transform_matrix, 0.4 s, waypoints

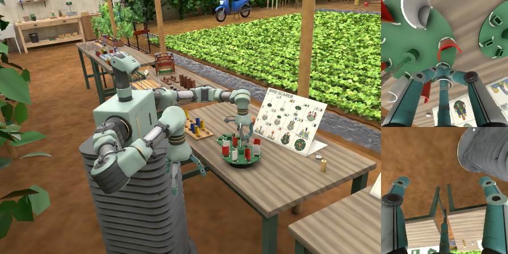R 368 -290 278, 1 0 -100, -1 100 0, 142, tips 0 -82 147, 71 41 147, -71 41 147. L 495 380 106, 2 2 -100, -71 70 0, 1, tips 0 7 146, 7 -4 146, -9 -7 146. Base. Camera 744 -1220 942, -30 86 -42, 95 29 -9
right matrix: -1.000 -0.009 0.008 0.368 -0.009 1.000 -0.002 -0.290 -0.008 -0.002 -1.000 0.278; gripper: 0.142; thumb: 0.000 -0.082 0.147; index: 0.071 0.041 0.147; middle: -0.071 0.041 0.147
left matrix: -0.705 -0.709 0.017 0.495 -0.709 0.705 0.018 0.380 -0.025 0.001 -1.000 0.106; gripper: 0.001; thumb: 0.000 0.007 0.146; index: 0.007 -0.004 0.146; middle: -0.009 -0.007 0.146
base: 0.000 0.000 0.000

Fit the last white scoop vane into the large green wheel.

right matrix: -1.000 -0.009 0.007 0.368 -0.009 1.000 -0.001 -0.290 -0.007 -0.001 -1.000 0.278
left matrix: -0.705 -0.709 0.017 0.494 -0.709 0.705 0.019 0.380 -0.026 0.001 -1.000 0.107; gripper: 0.013; thumb: 0.000 0.014 0.146; index: 0.014 -0.007 0.146; middle: -0.015 -0.008 0.146
